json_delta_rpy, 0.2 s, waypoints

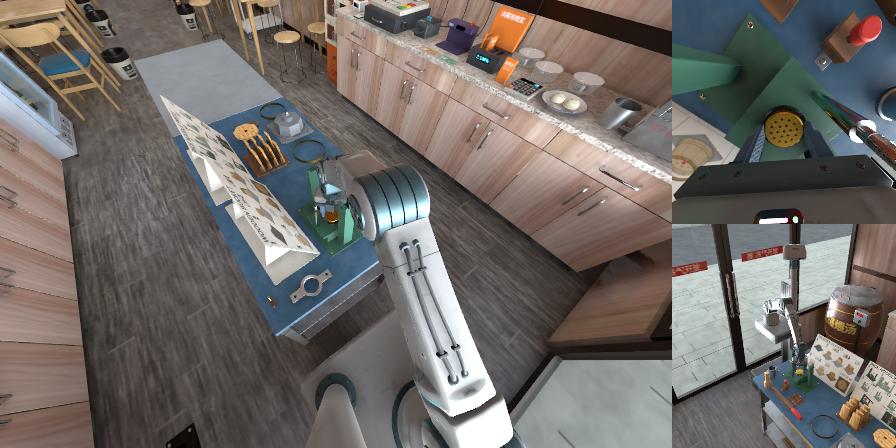R 213 601 837, -1 -1 -100, 75 -66 0, 55. Base. Head 56 59. Camera -38 207 1533, 29 43 -85, 83 -56 0

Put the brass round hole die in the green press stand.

{"arm": {"position": {"x": -0.5, "y": -2.1, "z": -1.3}, "rotation": {"roll": 0.0, "pitch": 0.2, "yaw": -0.1}, "grip": 0.41}, "base": {"forward": -0.1, "left": 0.0, "turn_left": 0.0}}
